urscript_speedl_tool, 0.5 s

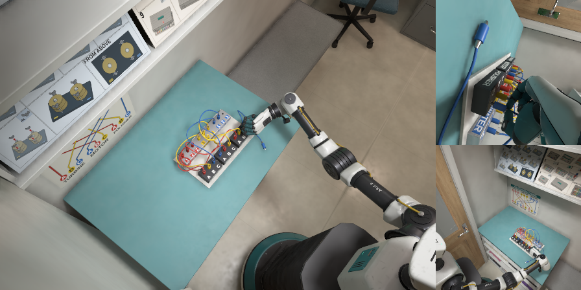R 158 1198 631, -86 44 25, -28 -1 -96, 0, tips 16 37 106, 19 53 108, 6 45 63, -10 42 57, -22 41 51. Base. Camera 1272, 5 91 41, 100 -5 0

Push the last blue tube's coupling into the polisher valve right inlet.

speedl(in_tool([0.012, -0.001, 0.006, 0.00, 0.00, 0.00]), a=5)
rq_move(255)
set_thumb([0.000, 0.000, 0.000])
set_index([0.000, 0.000, 0.000])
set_middle([0.000, 0.000, 0.000])
set_ring([0.000, 0.000, 0.000])
set_little([0.000, 0.000, 0.000])
set_base([0.000, 0.000, 0.000])
